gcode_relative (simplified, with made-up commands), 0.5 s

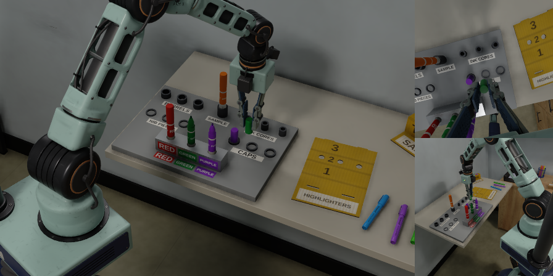R 565 -13 117, 2 0 -100, 32 -95 0, 19. Base. Camera -453 -878 1270, 52 52 -67, 71 -70 0

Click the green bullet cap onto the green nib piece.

G91 G1 X-73.0 Y48.7 Z77.7 A0.0 B0.0 C0.0 S8.4
